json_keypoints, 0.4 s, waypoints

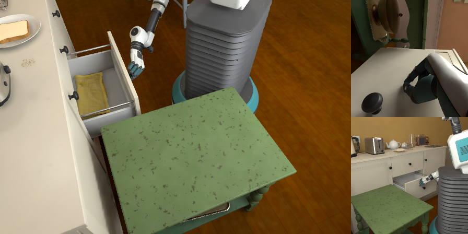R 404 -331 500, 72 -25 -64, 43 89 13, 0, tips 17 42 121, 17 52 125, 7 44 65, -10 42 57, -22 41 52. Camera 1096 311 1383, -53 -29 -80, -48 88 0
{"arm": {"points": [317.0, -300.8, 577.3, 399.3, -339.9, 498.5, 407.9, -322.0, 501.2], "thumb": [17.5, 42.1, 120.7], "index": [17.3, 52.0, 125.0], "middle": [6.5, 43.7, 64.5], "ring": [-10.0, 42.0, 57.3], "little": [-21.9, 41.4, 52.1]}}

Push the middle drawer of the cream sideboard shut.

{"arm": {"points": [388.2, -356.8, 576.9, 469.9, -398.0, 498.3, 480.2, -376.5, 501.5], "thumb": [14.4, 31.1, 122.7], "index": [16.8, 56.0, 126.4], "middle": [6.5, 43.7, 74.6], "ring": [-10.0, 39.7, 66.2], "little": [-20.7, 39.0, 59.8]}}
